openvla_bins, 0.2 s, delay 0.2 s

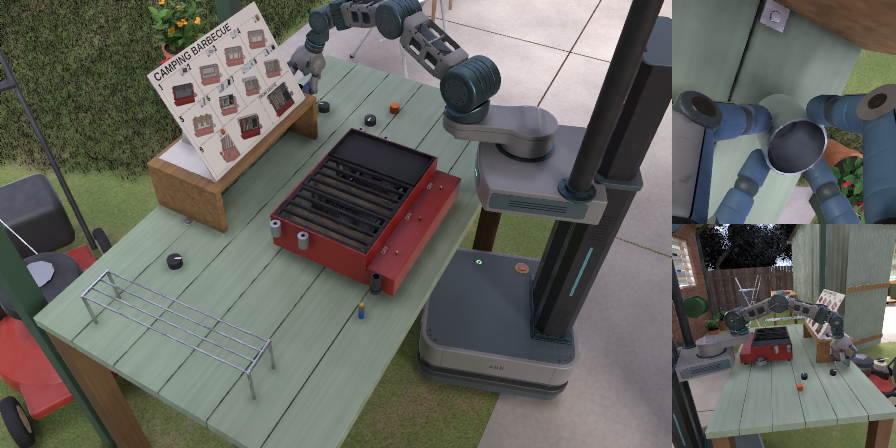R -121 -436 1940, -33 63 71, -58 -73 37, 44, tips 0 -27 156, 37 0 157, 0 36 157, -27 0 157. Base. Camera 1167, -1 -69 -72

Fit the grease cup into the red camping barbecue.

158 118 108 127 121 118 47 128 128 128 128 128 128 128 128 128 128 128 128 128 128 128
